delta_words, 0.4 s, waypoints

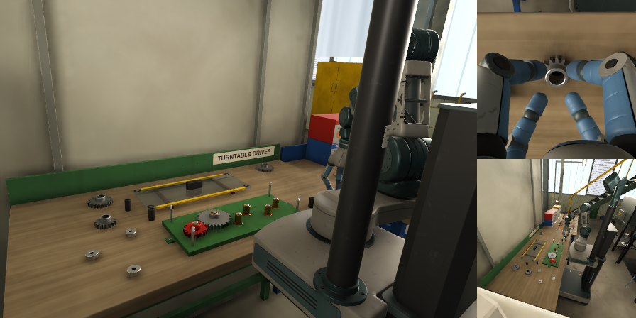R 386 392 960, 0 100 0, -99 0 17, 39, tips 0 -29 157, 29 0 157, 0 29 157, -30 0 157. Base. Camera 443, 2 30 96, 100 -6 0

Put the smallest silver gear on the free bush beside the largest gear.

R left 1 down 25 tipaway 0 close 12t500507497i489500496m500489496r510500496 B500500500
